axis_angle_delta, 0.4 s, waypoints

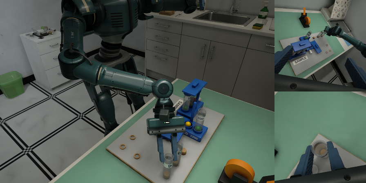R 651 -326 108, 49 -40 -78, -63 -78 0, 29. L 372 164 459, 54 -67 -51, -57 -74 36, 110. Base. Camera 840 -650 597, -58 59 -56, 71 70 -1

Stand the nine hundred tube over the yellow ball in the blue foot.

right position: 0.0 0.0 1.4; rotation: 0.35 0.03 0.94 0.9; gripper: 2.4
left position: 0.0 0.0 -0.1
base: 0.0 0.0 0.0
